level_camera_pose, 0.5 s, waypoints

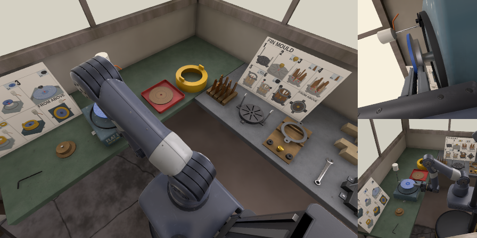R -298 593 434, -65 -3 76, -2 100 2, 6. Base. Camera 714, 0 82 57, 100 0 0
R426648359435497576498600502006 B500500500

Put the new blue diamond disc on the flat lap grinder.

R425649359435499576500600501000
